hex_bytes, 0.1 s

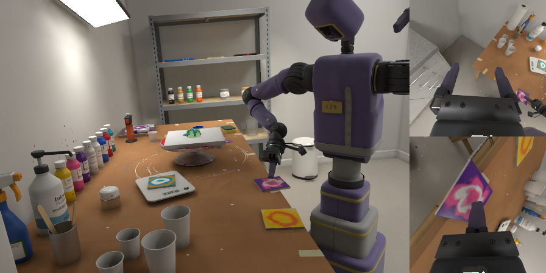R 203 415 983, -30 73 -62, -31 -69 -66, 0. L 409 -33 592, -73 48 -48, -54 2 84, 68. Camera 448, -2 25 97, 100 8 0

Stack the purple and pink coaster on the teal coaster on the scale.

82A7D07BE74779685CC78800800800800800800000
